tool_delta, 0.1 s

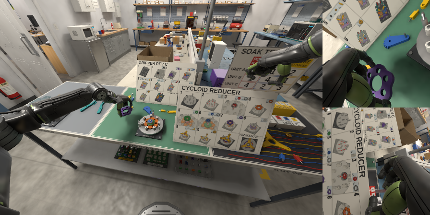R 380 201 373, 20 97 16, -67 1 74, 24, tips 17 20 106, 16 74 108, 6 43 74, -10 41 66, -21 39 60. L -216 452 484, 1 100 1, -46 1 -89, 50, tips 15 -1 124, 16 -88 121, 6 -45 62, -10 -42 56, -22 -42 51. Base. Head 0 41. Camera 1402, 0 66 75, 100 0 0

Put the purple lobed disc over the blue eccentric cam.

R500500500500500500501t500500500i500501500m500500500r500500499l500500500 L500500498500500500485t500483501i500515499m500500500r500500500l500500500 B500500500 E501500
